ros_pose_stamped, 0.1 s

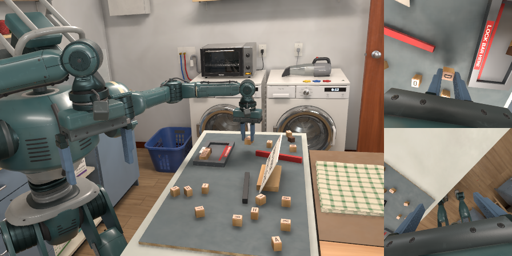R 478 -44 1174, 0 0 -100, 0 -100 0, 110. L 162 732 927, -1 0 -100, -89 -46 1, 25. Base. Camera 1075 -293 1456, -74 59 -33, 64 76 -7
right_pose: {position: {x: 0.4784, y: -0.0441, z: 1.1745}, orientation: {x: -1.000, y: 0.000, z: 0.000, w: 0.000}}
right_gripper: {position: 0.1100}
left_pose: {position: {x: 0.1624, y: 0.7316, z: 0.9266}, orientation: {x: 0.853, y: -0.522, z: -0.002, w: 0.002}}
left_gripper: {position: 0.0249}
base: {forward: 0.0000, left: 0.0000, turn_left: 0.000}

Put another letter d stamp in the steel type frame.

right_pose: {position: {x: 0.4785, y: -0.0439, z: 1.1744}, orientation: {x: -1.000, y: 0.000, z: 0.000, w: 0.000}}
left_pose: {position: {x: 0.1564, y: 0.7260, z: 0.9396}, orientation: {x: 0.893, y: -0.449, z: -0.002, w: 0.002}}
left_gripper: {position: 0.0190}
base: {forward: -0.0002, left: 0.0001, turn_left: 0.000}
